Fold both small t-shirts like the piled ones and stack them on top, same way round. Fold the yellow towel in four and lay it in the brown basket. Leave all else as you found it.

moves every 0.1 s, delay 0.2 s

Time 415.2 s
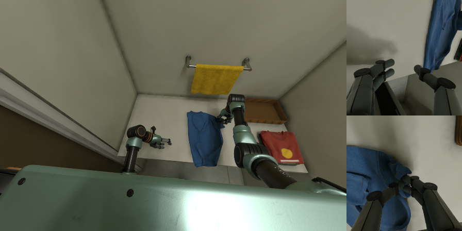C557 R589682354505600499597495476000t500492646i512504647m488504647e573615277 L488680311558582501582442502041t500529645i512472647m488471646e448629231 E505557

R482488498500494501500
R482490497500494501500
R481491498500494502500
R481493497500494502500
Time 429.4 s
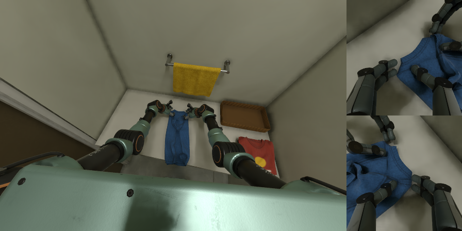C557 R526693378458579545562489578030t500476645i512523647m488523647e552615279 L498693386546579540554511416029t500524645i512478646m488477646e455613291 E505557

R500501499 Lt500501500
R499501499t500499501 L501501499t500501501
R499502499
Lt500502501m500499501
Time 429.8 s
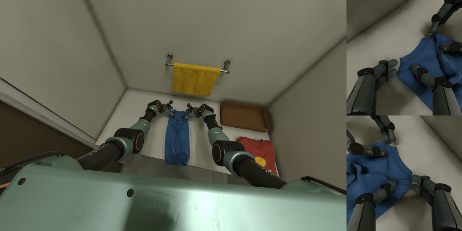C557 R526693379458579545562489578030t500476645i512523647m488523647e552614280 L498693386547579540554511416029t500523645i512478646m488477646e455612293 E505557

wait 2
Rt500498501
Rt500501501i500497500m500497500 Lt500498500i500503500m500503500
Rt500503501i500495500m500495500 Lt500495500i500505500m500505500
R500502499501501499500t500504500m500495500 L500502499500499500500
Rt500505500i500495500m500495500 Lt500495500i500505500m500506500
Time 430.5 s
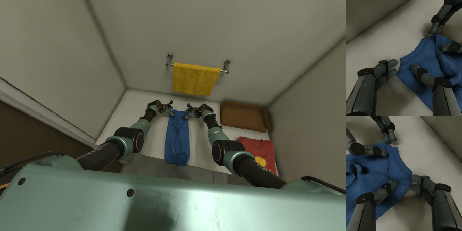C557 R526693379458579545562489578028t500477645i512522647m488522647e552614280 L499693387546579540554511416028t500523645i512479646m488478647e455611294 E505557

Rt500505500i500495500m500495500 Lt500495500i500505500m500506500
Ri500495500m500495500 L501503497501500501500t500495500i500505500
R499503498501501499500t500504500i500495500m500494500 Lt500495500i500505500m500506500
R499503498t500505500i500495500m500494500 L502503496500499500500t500495500i500505500m500506500
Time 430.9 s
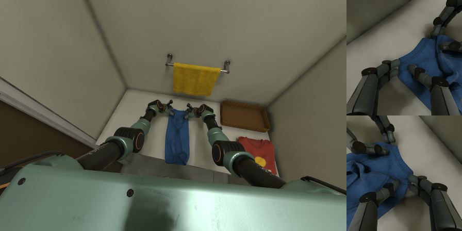C557 R526693379459579546562488577018t500482645i512516647m488517647e552614280 L498693387546579542554512417018t500517645i512484647m488481647e456611294 E505557

Ri500495500m500494500 Lt500495500i500505500
Rt500505500i500495500m500493499 Lt500495500i500505500m500507499
R499504498500501500500t500505500i500494500m500493499 L501503497500500500500t500495500i500505500m500508499
Rt500505500i500494500m500492499 Lt500494500i500505500
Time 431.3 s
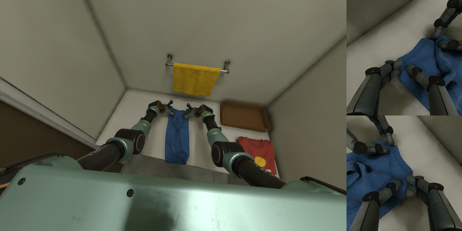C557 R526693380460578547563486577010t500486645i512511647m488515648e552615279 L499693387545578543555514418009t500512646i512490647m488483648e456612292 E505557

Rt500505500i500494500 L501503496499500500500t500494500i500505500m500508499
Rt500506499i500493499m500493499 L500504496t500494500i500505500m500508499
Rt500507499i500492499m500492499 Lt500494500i500505500m500508499
Rt500502499 Lm500508499
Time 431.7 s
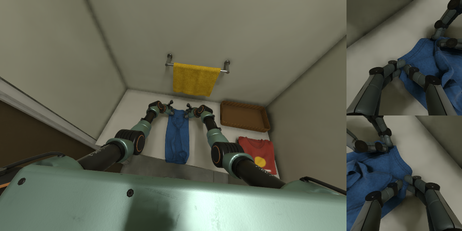C557 R526693380461578549564485576003t500489646i512508648m488512648e551615279 L499693387544578544555515418000t500506646i512495647m488486648e456613292 E505557

Ri500496498m500491499 Lt500496499m500509498
Rm500491498 L501505496
Rm500490498 Lm500510498
Rm500490498
Rt500507497i500493497m500492496
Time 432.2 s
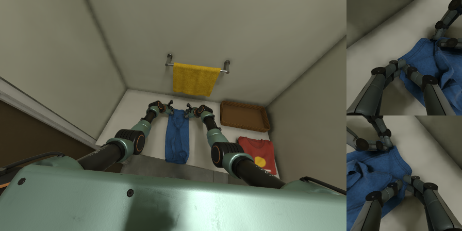C557 R526692380461578549564485576002t500489647i512506648m488511649e551615279 L499693388544578544555515418000t500504647i512496648m488488648e456612292 E505557

Rt500518491i500484493m500483492 L501505495m500510498
R498504493498498502500t500528483i500477487m500475486 L500504493498502498500
R499501490498496503500t500531480i500474485m500473485 L500501490497505497500m500510498
R500497487498494504500t500530481 L499498486497508496500t500488494i500511495m500513494
R500493485498493506500t500526483i500482489 L498495484497510495500t500477486i500519490m500521489
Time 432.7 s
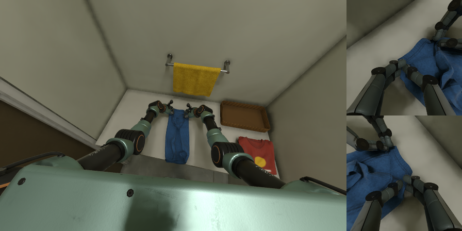C557 R526693380460578548563485576000t500490646i512505648m488508648e551615278 L499692387545578544555515418000t500504647i512496648m488490649e456613292 E505557

R500489485498493507500t500524485i500486492m500476488 L497491484497512493500t500468477i500526484m500528483
R500488486498493507500t500519490i500490495m500481491 L497488486497512493500t500470480i500523486m500526485
R500491488498494505500t500513493i500495497m500485493 L498490488498509495500t500476486i500517491m500521489
R500494492499495504500t500511495i500496498m500487495 L499493492499506496500t500483490i500511494m500517492
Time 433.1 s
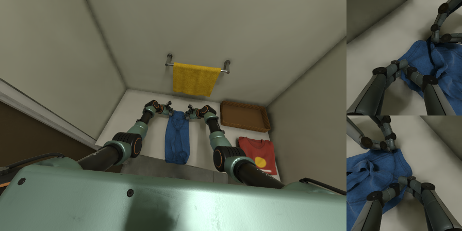C557 R525690374450576542557492582000t500494644i512496643m488507647e554618274 L498690381556576534544508411000t500503646i512500646m488492648e452615289 E505557

R500496495 L499497495499504498500t500485492i500510495m500515493
hold
Rt500512494i500494497m500487494 L500498498
hold
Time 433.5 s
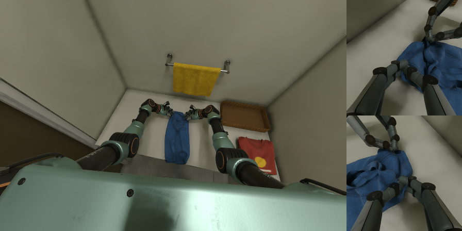C557 R525688371443573537552496586000t500494645i512498645m488507647e556619273 L498688378563573526535504406000t500503646i512500647m488491648e450615289 E505557

R500499499
hold
hold
hold
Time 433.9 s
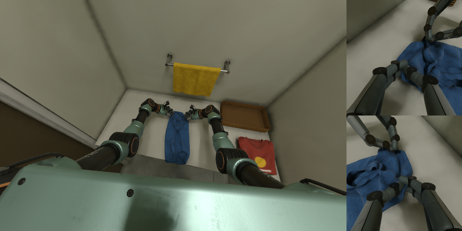C557 R525688370443573537552497586000t500493645i512498645m488507647e556619273 L498688378563573526535503406000t500503646i512500647m488491648e450615289 E505557

R501500498
hold
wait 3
R500495496502499500500 L499495493502501500500
R500490491504497500500 L498491488504503499500
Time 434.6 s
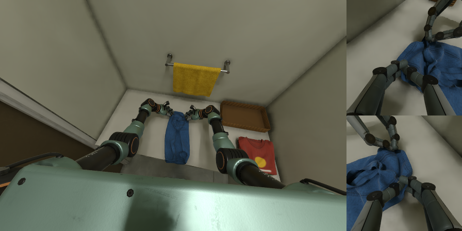C557 R525688370443573537552496586000t500493645i512498645m488507647e556619273 L498688378563573526535503406000t500503646i512500647m488491648e450615290 E505557

R500485485505496501500 L498486482505504499500
R500481482507495501500 L497482478507505498500
R501481481508494501500 L497481476507506498500
R501481481508494501500t500514493i500493496m500486493 L496481476508507498500t500482490i500513493m500518492
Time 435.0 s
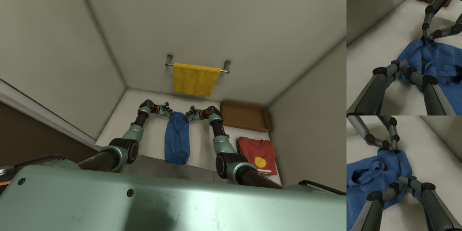C557 R525685367442572538549493587000t500493645i512498645m488507647e556622267 L497685374564572527532507405000t500503646i512500647m488491648e449619282 E505557

R500481482507494501500t500513494i500494497m500487494 L497481477508506498500t500479488i500516492m500520490
R500481482508494500500t500512494 L497482477508506498500t500476486i500518490m500522489
R499481481509493500500 L497482477508507499500t500474483i500520488m500524487
R499481479509493499500 L497481476509507499500t500475484i500519489
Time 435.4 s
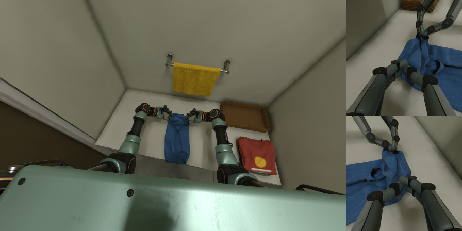C557 R526677360438567541542484589000t500494645i512498645m488507647e556626258 L496677365569567529524517404000t500503646i512500647m488491648e446626270 E505557

R499481480509493499500t500514493i500493496m500486493 L498481477509507499500t500474483
R500482479509493499500t500512494i500494497m500487494 L498482477509507500500t500472481i500521487m500526485
R499482479509493498500 L498481477509507500500t500477485i500517490m500522488
R499481478510493498500 L498481477510507500500t500482490i500512494m500518492
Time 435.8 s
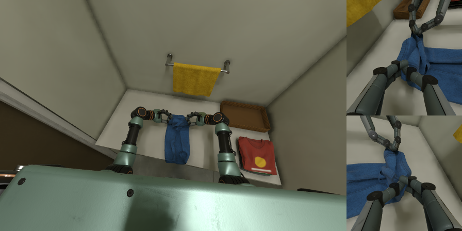C557 R525669353435562543533472590000t500494645i512498645m488507647e556629248 L494670356572562530515529405000t500502646i512501646m488491648e444629259 E505557

R498481477511493498500 L498481477511507501500t500485492i500510495m500515493
R498482476511493497500 L498482477511507501500
R498486476510493497500 L498486477511507501500
R498490476511493497500 L497490476512507501500
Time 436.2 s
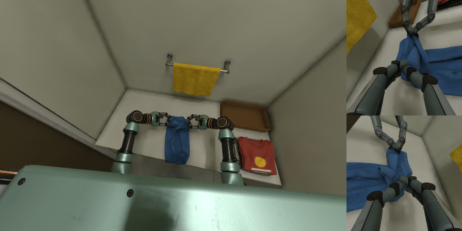C557 R525662344433558545523458588000t500494645i512498645m488507647e556630238 L494662347575559532506542409000t500502646i512500647m488491648e442630249 E505557

R498494476511493497500 L498494476512507502500
R498496476512494496500 L498496476512507502500
R498501476512494496500 L498501476512506502500
R498506475512494495500 L498506475512506502500
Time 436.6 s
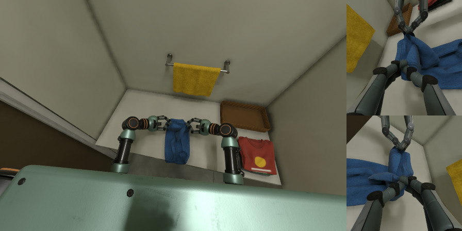C557 R524657334431554547512444582000t500494645i512498645m488507647e556631228 L493658337577555534496557418000t500502646i512500647m488491648e440631239 E505557

R498510476512494495500 L498510476513505502500
R498513476512495495500 L498513476513505503500
R498514477512495495500 L498515476513505503500
R498515476512495495500 L498515476512505503500
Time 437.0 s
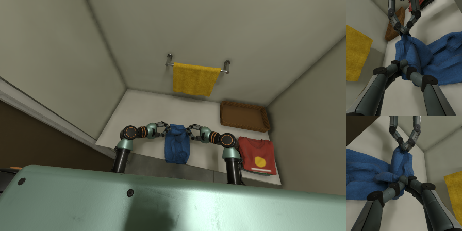C557 R523659325431551551501430572000t500494645i512498645m488507647e556629216 L492660328578551537488570430000t500502646i512500647m488491648e438629227 E505557

R499516476511495495500 L498516476512505503500
R498517475511496494500 L498516476512504504500
R498517476511496494500 L498517477512504504500
R498518477511496494500 L498518477512504504500
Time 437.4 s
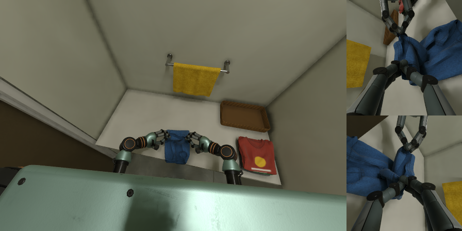C557 R522666316430547554491419559000t500494645i512498645m488507647e555626206 L491666318579547540480581444000t500502646i512500647m488491648e437626217 E505557

R498518478510497494500 L498518477511503504500
R498518479510497494500 L498518479510503504500
R499515482508498495500 L498515482509502504500
R499510488506498497500 L499511487507502503500
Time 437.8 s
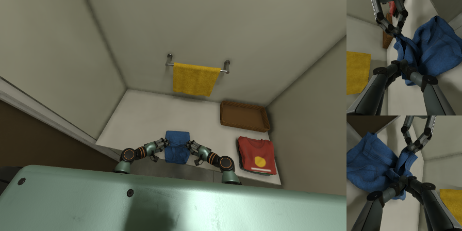C557 R521673307432545558481413545000t500494645i512498645m488507647e554623198 L490673309578545544473587460000t500502646i512500647m488491648e437623209 E505557

R499505494
hold
hold
L499500500
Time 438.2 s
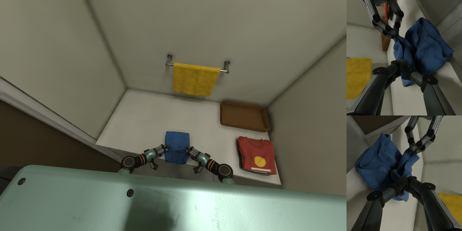C557 R521678301432543560475410536000t500494645i512498645m488507647e553621194 L489678304578543546468590469000t500502646i512500647m488491648e437621205 E505557

hold
R500499499501500499500 L500500499
R500500498503499498500 L500501498503501501500
R501502496505498497500 L500502496505502502500
